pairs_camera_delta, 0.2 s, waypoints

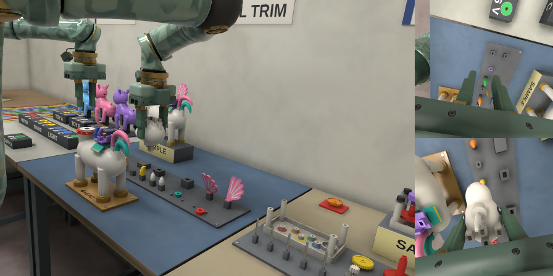R -141 -15 805, -8 96 26, 68 -14 72, 55. L -374 -109 976, -8 96 25, 67 -14 73, 28. Base. Camera 355, 8 -96 -25

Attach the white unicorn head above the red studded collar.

R: position x=-42 y=-24 z=-9 rotation rx=-0.2 ry=-0.1 rz=+0.2 grip=-10 | L: position x=+0 y=+0 z=+0 | base forward=+0 left=+0 turn_left=+0.0
